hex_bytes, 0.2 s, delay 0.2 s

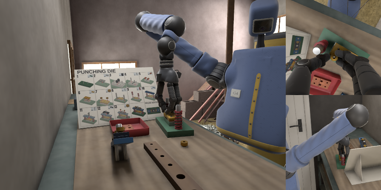R 100 191 836, 1 100 -1, 56 -1 -83, 14, tips 0 -21 176, 15 13 176, -15 19 178. Camera 281, 0 15 99, 100 3 0

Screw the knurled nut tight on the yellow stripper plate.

800800800800800800C7E800800800800811808800800800
